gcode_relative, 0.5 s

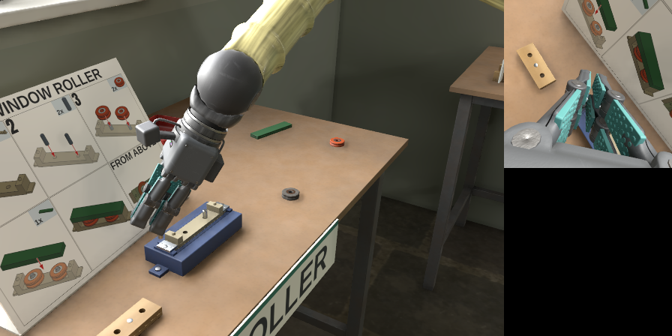R 745 296 114, 42 30 -86, 59 -81 0, 7. Camera 339 822 523, 37 -81 -45, -91 -42 1

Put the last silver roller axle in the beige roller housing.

G91 G1 X14.4 Y-54.4 Z-14.1 A-0.1 B0.2 C-3.1 S0.0
